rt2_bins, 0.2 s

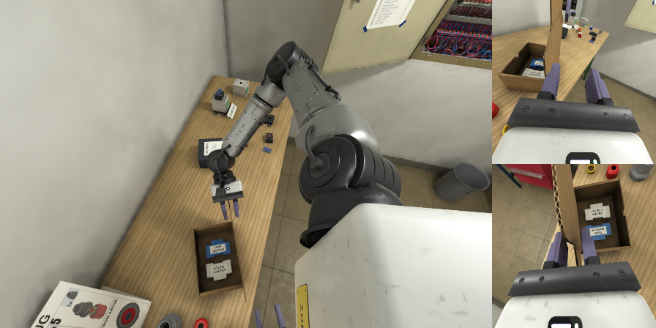R 238 -322 203, -23 74 -63, 95 30 0, 26. L 108 -67 176, 29 -96 -3, -96 -29 1, 44. Base. Head -85 57. Camera 166 -69 896, 5 -54 -84, -100 -9 0

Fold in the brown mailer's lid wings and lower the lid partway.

0 126 132 124 128 128 128 185 128 128 128 128 128 128 135 128 128 128 128 128
